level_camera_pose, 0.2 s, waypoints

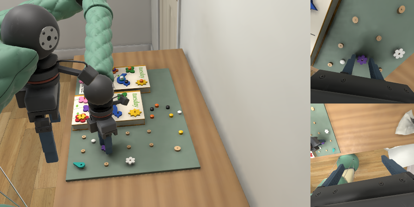R -200 433 536, 0 100 0, 18 0 -98, 110. L -166 748 869, 0 100 0, 48 0 -88, 39. Camera 775, -1 56 83, 100 1 0
R450608384500600500518500402110 L458687467500600500548500412039

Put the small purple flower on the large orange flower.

L459687467500600500548500412019
